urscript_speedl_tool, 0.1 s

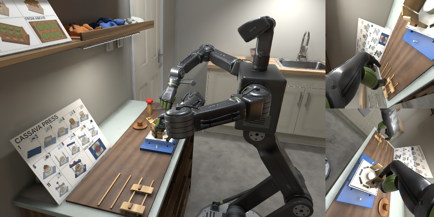R 30 533 1159, -13 99 6, -40 0 -92, 0, tips 15 37 124, 17 55 126, 7 45 63, -10 42 56, -22 42 51. L -1 536 896, -28 82 -49, 93 10 -36, 25, tips 15 -19 124, 15 -75 125, 7 -44 74, -10 -40 66, -22 -39 59. Base. Camera 699, 0 40 91, 100 0 0

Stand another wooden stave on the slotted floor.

speedl(in_tool([0.012, -0.022, 0.063, -0.13, -0.19, -0.30]), a=5) # right
rq_move(255) # right
set_thumb([0.000, 0.000, 0.000]) # right
set_index([0.000, 0.000, 0.000]) # right
set_middle([0.000, 0.000, 0.000]) # right
set_ring([0.000, 0.000, 0.000]) # right
set_little([0.000, 0.000, 0.000]) # right
speedl(in_tool([-0.133, -0.019, 0.143, -0.63, 0.36, -1.00]), a=5) # left
rq_move(189) # left
set_thumb([0.000, 0.000, 0.000]) # left
set_index([0.000, 0.000, 0.000]) # left
set_middle([0.000, 0.000, 0.000]) # left
set_ring([0.000, 0.000, 0.000]) # left
set_little([0.000, 0.000, 0.000]) # left
set_base([0.000, 0.000, 0.00])
